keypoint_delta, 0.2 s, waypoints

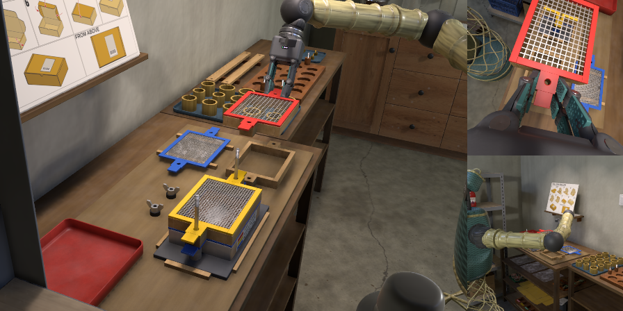R 146 474 1236, -18 86 -49, -94 1 35, 31. Base. Camera 675, 3 48 88, 100 -6 0

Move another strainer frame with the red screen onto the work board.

R510541529472501512530501489 B500500500
